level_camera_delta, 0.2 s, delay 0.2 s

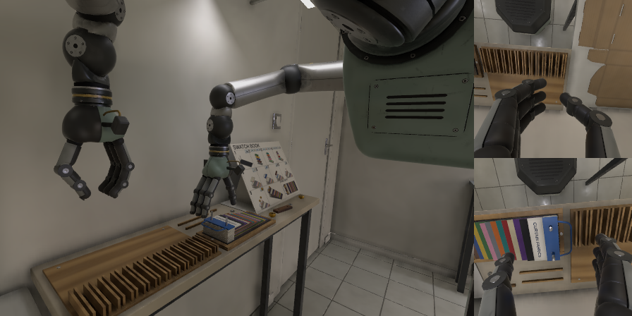R -47 240 674, 1 100 -5, -63 -3 -78, 126, tips 0 -74 146, 23 75 146, 0 74 147, -23 74 147. L -249 126 416, 1 100 0, -63 0 -78, 21, tips 0 20 144, 23 -19 147, 0 -19 147, -23 -18 146. Base. Camera 1166, 1 14 99, 100 -5 0

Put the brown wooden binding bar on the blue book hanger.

R523499515501489500483t500511500i500487500m500486500r500487500 L500500500500500500501t500500500i500500500m500500500r500500500 B500500500
